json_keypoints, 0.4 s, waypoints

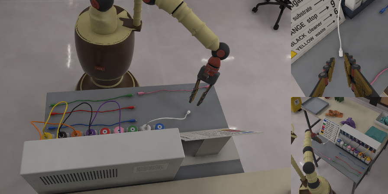R 458 561 803, 43 -21 -88, -45 -89 -1, 27. Base. Camera 1243 291 1904, -57 1 -82, -10 99 8
{"arm": {"points": [405.8, 585.9, 908.7, 468.1, 582.2, 803.6, 447.0, 540.0, 803.1]}, "base": [0.0, 0.0, 0.000]}

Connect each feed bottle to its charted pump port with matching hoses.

{"arm": {"points": [441.4, 563.5, 854.5, 507.6, 557.7, 751.8, 486.9, 515.4, 751.7]}, "base": [0.2, 0.0, 0.000]}
